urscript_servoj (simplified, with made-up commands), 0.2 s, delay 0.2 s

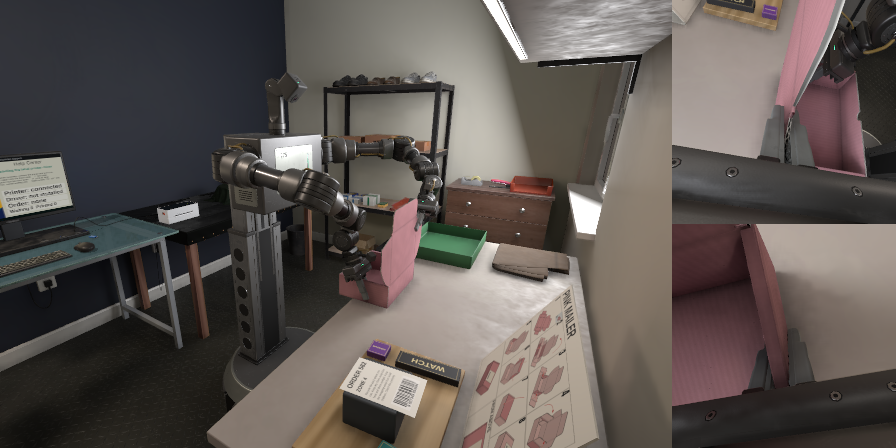R joints 86 7 -122 105 -62 -35 5, 499 -83 787, 40 1 -91, 4 -100 0, 10. L joints 94 45 -111 95 -24 31 -114, 567 151 979, 3 -81 -59, -100 -4 -1, 3. Torso joints 729. Base. Camera 978 -995 1374, -53 79 -31, 83 55 0
right: servoj([1.5043, 0.1244, -2.1223, 1.8369, -1.0812, -0.6158, 0.0840])
right: rq_move(232)
left: servoj([1.6416, 0.7907, -1.9376, 1.6622, -0.4160, 0.5379, -1.9892])
left: rq_move(249)
set_torso([0.729])
set_base([0.000, 0.000, 0.0000])

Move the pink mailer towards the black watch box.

right: servoj([1.4660, 0.1214, -2.1436, 1.8046, -1.0406, -0.6667, 0.0503])
right: rq_move(235)
left: servoj([1.6465, 0.7789, -1.9408, 1.6473, -0.4266, 0.5472, -1.9858])
left: rq_move(254)
set_torso([0.728])
set_base([0.000, 0.000, 0.0004])
